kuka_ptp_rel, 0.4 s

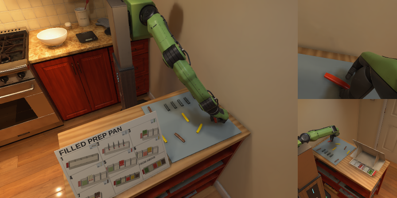R joints -51 81 60 26 103, 287 -661 23, 6 16 -98, 94 -34 0, 16, tips 15 25 124, 15 68 125, 6 43 75, -10 40 66. Torso joints 740. Base. Camera -298 -1147 830, 23 68 -69, 94 -33 -1

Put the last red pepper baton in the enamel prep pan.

PTP_REL {A1 0.14, A2 -0.42, A3 -0.50, A4 1.00, A5 2.04}
GRIP(8.0)
SET_thumb({thumb_x -0.2, thumb_y 5.5, thumb_z 0.5})
SET_index({index_x 1.1, index_y -7.2, index_z 0.6})
